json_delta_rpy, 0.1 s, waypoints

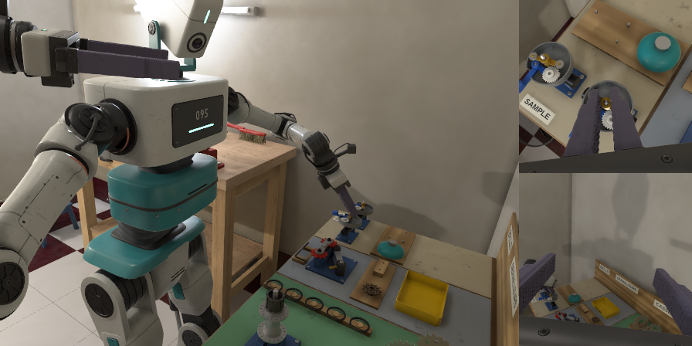R 253 -247 540, 70 71 -7, 71 -70 -6, 128. L 470 364 96, 47 31 -83, 56 -83 1, 13. Base. Camera 613 -674 580, -39 85 -35, 90 44 6

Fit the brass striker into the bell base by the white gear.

{"right": {"position": {"x": -0.6, "y": 0.0, "z": -0.1}}, "left": {"position": {"x": 0.1, "y": 0.0, "z": -4.1}, "grip": 0.06}}
